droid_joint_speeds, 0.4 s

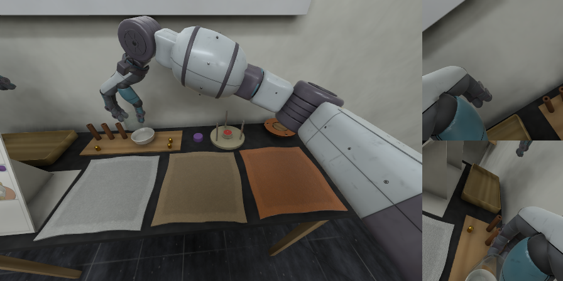R joints 120 13 -70 93 81 -72 5, 704 236 145, 1 0 -100, 28 96 1, 51, tips 22 20 153, 30 92 155, 5 92 154. L joints 80 68 0 105 71 -102 15, 659 557 259, 0 0 -100, -100 0 0, 119, tips 21 13 152, 30 -130 154, 6 -130 154. Torso joints 275. Base. Head -5 42. Camera 262 -7 411, 74 -6 -67, -9 -100 0

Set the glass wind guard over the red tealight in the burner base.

[0.02, 0.32, 0.02, 0.28, -0.06, -0.05, 0.30, 0.69, 0.000, 0.000, 0.000, 0.000, 0.000, 0.000, 0.000, 0.000, 0.000, -0.02, 0.00, 0.01, 0.00, 0.00, 0.01, 0.00, 0.00, 0.000, 0.000, 0.000, 0.000, 0.000, 0.000, 0.000, 0.000, 0.000, 0.004, 0.000, 0.000, 0.000, 0.00, 0.00]
